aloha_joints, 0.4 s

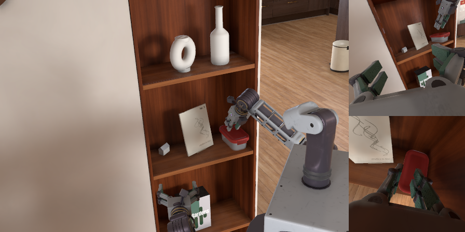R joints -7 51 39 109 -146 92 30, 475 -724 141, 44 -44 -79, -71 -70 -1, 30. L joints 22 9 -51 103 -136 20 -18, 531 -233 107, 46 -89 0, -89 -46 1, 112. Torso joints 410. Camera -49 866 1024, 41 -80 -44, -90 -43 -7
[0.385, 0.152, -0.882, 1.797, -2.382, 0.356, -0.321, 1.00, -0.130, 0.890, 0.681, 1.899, -2.548, 1.600, 0.523, 0.26, 0.410]

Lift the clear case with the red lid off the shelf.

[0.385, 0.151, -0.882, 1.796, -2.383, 0.356, -0.321, 1.00, -0.097, 0.961, 0.598, 1.752, -2.581, 1.534, 0.628, 0.26, 0.410]
